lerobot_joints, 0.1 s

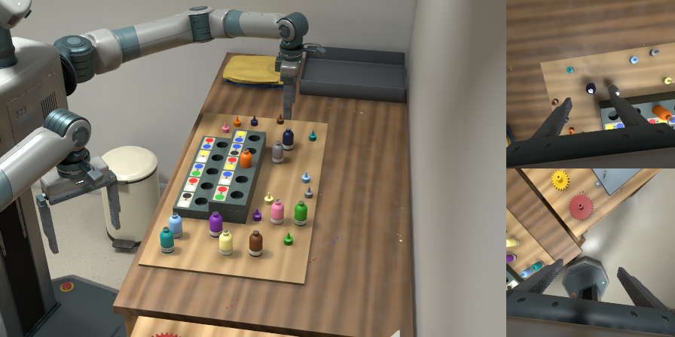R joints 104 56 -79 129 -70 102 -71, 440 -265 248, 0 0 -100, -54 -84 0, 128. L joints 82 67 -69 85 86 -103 31, 589 559 157, 0 0 -100, 25 -97 0, 90. Torso joints 642. Base. Camera 1209 -1159 1211, -32 75 -57, 92 40 0
{"right_j1.pos": 103.6, "right_j2.pos": 55.7, "right_j3.pos": -78.8, "right_j4.pos": 129.2, "right_j5.pos": -69.7, "right_j6.pos": 102.1, "right_j7.pos": -71.2, "right_grip.pos": 100, "left_j1.pos": 82.1, "left_j2.pos": 67.4, "left_j3.pos": -68.9, "left_j4.pos": 85.5, "left_j5.pos": 85.7, "left_j6.pos": -103.4, "left_j7.pos": 31.2, "left_grip.pos": 70, "t1.pos": 642.1, "forward.pos": 0.0, "left.pos": 0.0, "turn_left.pos": 0.0}

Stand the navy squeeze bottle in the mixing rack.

{"right_j1.pos": 103.6, "right_j2.pos": 55.7, "right_j3.pos": -78.8, "right_j4.pos": 129.2, "right_j5.pos": -69.7, "right_j6.pos": 102.1, "right_j7.pos": -71.2, "right_grip.pos": 100, "left_j1.pos": 81.8, "left_j2.pos": 67.4, "left_j3.pos": -68.9, "left_j4.pos": 85.4, "left_j5.pos": 85.6, "left_j6.pos": -103.2, "left_j7.pos": 31.1, "left_grip.pos": 62, "t1.pos": 642.1, "forward.pos": 0.1, "left.pos": 0.0, "turn_left.pos": 0.0}
